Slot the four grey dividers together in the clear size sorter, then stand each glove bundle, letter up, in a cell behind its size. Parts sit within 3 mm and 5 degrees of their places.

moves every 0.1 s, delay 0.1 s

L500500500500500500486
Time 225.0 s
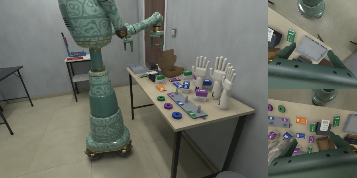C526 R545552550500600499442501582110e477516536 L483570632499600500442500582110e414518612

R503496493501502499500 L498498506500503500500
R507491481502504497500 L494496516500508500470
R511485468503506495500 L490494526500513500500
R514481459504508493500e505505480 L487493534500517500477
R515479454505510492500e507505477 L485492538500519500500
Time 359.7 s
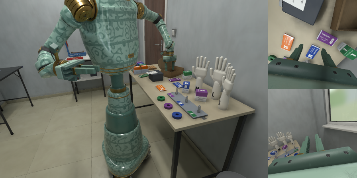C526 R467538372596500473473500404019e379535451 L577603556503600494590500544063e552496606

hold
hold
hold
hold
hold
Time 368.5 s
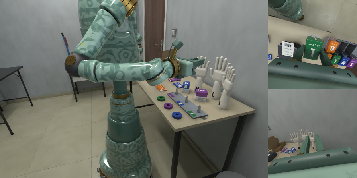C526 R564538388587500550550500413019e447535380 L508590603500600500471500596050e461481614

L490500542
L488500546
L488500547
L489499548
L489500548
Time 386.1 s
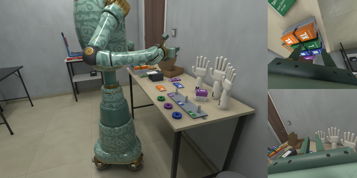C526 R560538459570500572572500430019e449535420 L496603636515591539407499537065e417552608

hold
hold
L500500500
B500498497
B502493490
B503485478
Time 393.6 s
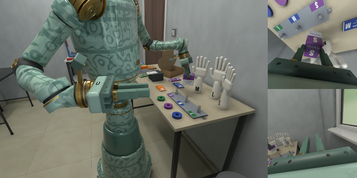C526 R509538327600500503503500400019e402535376 L592591482529595489538499592050e527542542

L500500500
B499502502
B497505505
B495509509
B493512512
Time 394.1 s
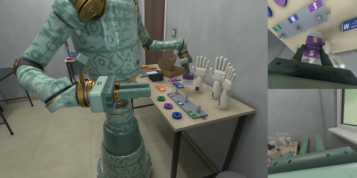C526 R510538329600500504504500400019e402535377 L591591484529595489537499593050e527542543

B492515516
B490519519
B487522522
B485525525
B484528528
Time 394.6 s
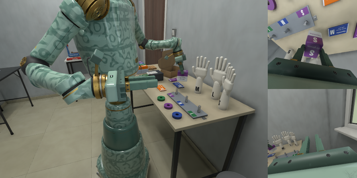C526 R515538341600500510510500400019e405535383 L587591501529595491532499595050e519542556

B483530531
B481532534
B480535536
B479537538
B477538539
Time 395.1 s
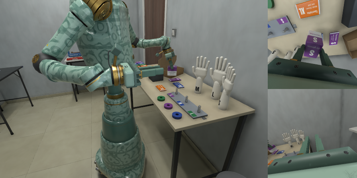C526 R524538368597500523523500403019e409535394 L574591537530595495519499598050e501542580

B476540541
B476541542
B476541542
B475541543
B475542543
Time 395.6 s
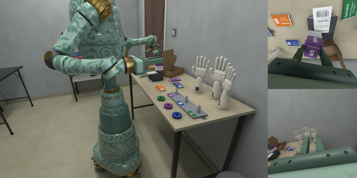C526 R529538402593500538538500407019e411535409 L552591576531595499503500600050e474542607

B475542543
B476541542
B476540542
B477540541
B478538539
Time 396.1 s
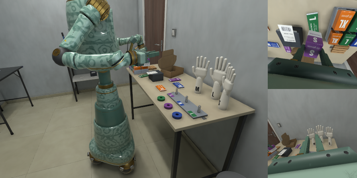C526 R529538437586500552552500414019e411535425 L524591612531595504487500599050e442542630

B479536537
B480535536
B481533534
B482530531
B484527528
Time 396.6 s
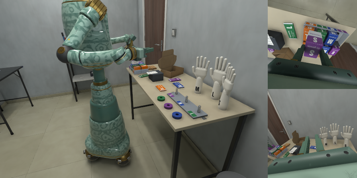C526 R524538466578500563563500422019e410535439 L496591639530595508474500597050e412542647

B486525525
B488522522
B489519519
B491515516
B493512512
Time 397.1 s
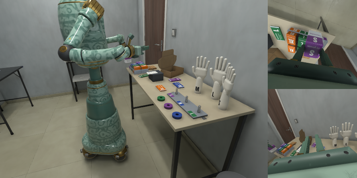C526 R520538483573500569569500427019e407535448 L478591653529595511467500594050e391542655

B496508508
B498505505
hold
hold
hold
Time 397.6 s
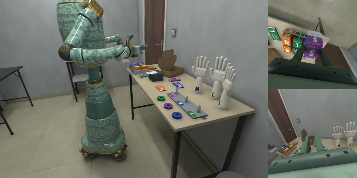C526 R518538488571500571571500429019e407535450 L472591658529595512464500593050e384542657

hold
hold
L507500507500501500500
L515500514500502500500
L523500522500503500500
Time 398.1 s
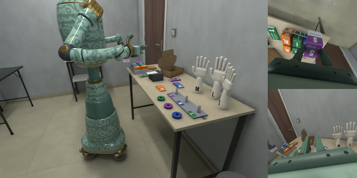C526 R518538488571500571571500429019e407535450 L474591660529595511465499594050e385542657

L528500527500504500500
L530501529500505500500
L528504528500504500500
L521508521501503499500
L512511512501502499500
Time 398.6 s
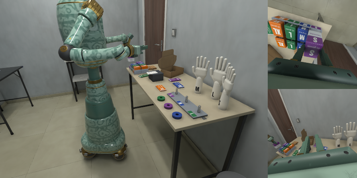C526 R518538488571500571571500429019e407535450 L488593674529595509472500596050e399539659

L505508505
L501503502
hold
hold
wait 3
L501506500
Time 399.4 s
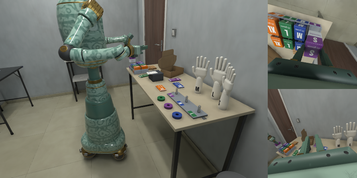C526 R518538488571500571571500429019e407535450 L490596676530595509473499596050e403539658

L502514500500501500500
L502522500
L501526500
L500527500
L499527500
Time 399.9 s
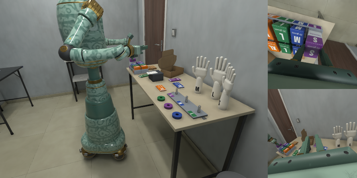C526 R518538488571500571571500429019e407535450 L491604676530595509474499597050e405541655

L499524500
L500521500
L500514499
L500508499
hold
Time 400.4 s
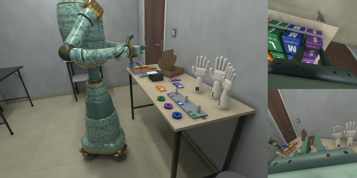C526 R518538488571500571571500429019e407535450 L491617676530595509474499597050e408543652

hold
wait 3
L500500500500500500503
hold
L500493500
L500480500
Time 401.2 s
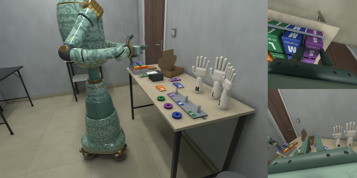C526 R518538488571500571571500429019e407535450 L491617675530595509474499597053e408543651

L499470495499500501500
L499466487499500503500
L499466476499500506500
L498466465498500508500
L498472461497500509514
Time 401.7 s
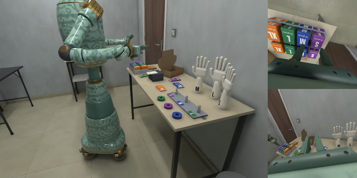C526 R518538488571500571571500429019e407535450 L491603670526596508474499596053e406542654

L499481466497500508500
L499490477498500506526
L500497489
hold
hold
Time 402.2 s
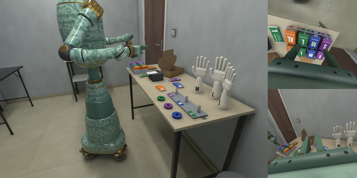C526 R518538488571500571571500429019e407535450 L490594656515599505474499596080e410542652

hold
hold
hold
hold
hold
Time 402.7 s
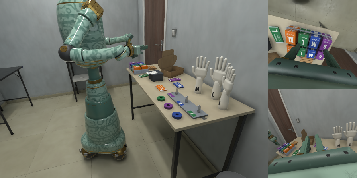C526 R518538488571500571571500429019e407535450 L490594656515599504474500596080e410542652

hold
hold
hold
hold
hold
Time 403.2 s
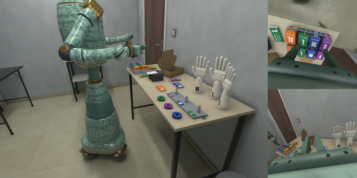C526 R518538488571500571571500429019e407535450 L490594656515599504474500596080e410542652

done
